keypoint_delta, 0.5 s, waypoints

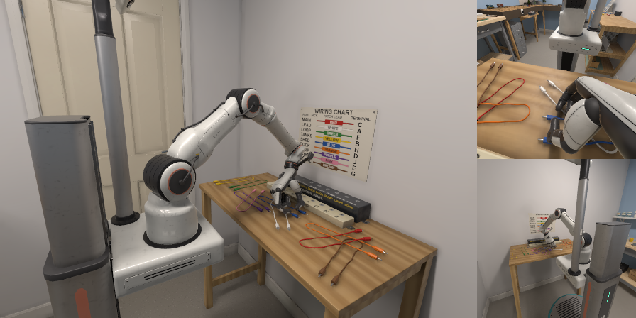R 241 454 898, 32 87 -38, -90 15 -41, 7, tips 25 46 154, 25 87 156, 9 62 105, -14 57 94, -30 56 85. Base. Camera 472, 0 24 97, 100 -1 0

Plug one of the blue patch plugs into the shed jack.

R502513498503498501495500497i500500500m500500501r500501500l500500500 B500500500
